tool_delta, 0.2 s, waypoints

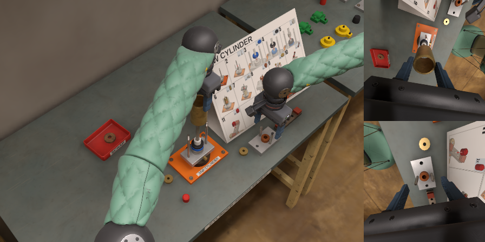R 253 1112 828, -1 100 0, -67 0 74, 76. L 29 910 771, 0 100 0, 68 0 -74, 50. Base. Camera 2060, -1 79 61, 100 2 0

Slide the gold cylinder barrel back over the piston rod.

R500499520 L499500520500500500490
